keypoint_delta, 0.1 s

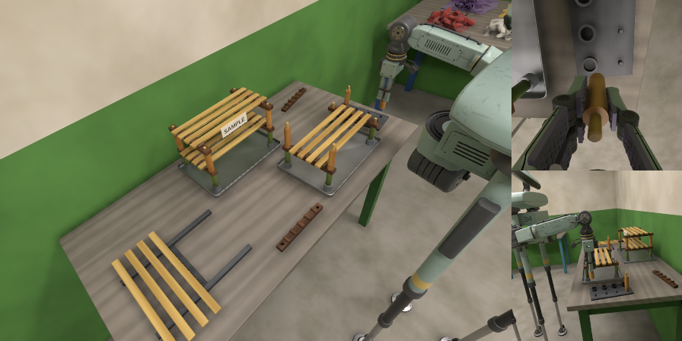R 451 642 970, 0 100 1, 68 -1 74, 20. Base. Camera 1552, -7 73 68, 100 10 0

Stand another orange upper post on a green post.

R477475465512500513486500484 B500500500
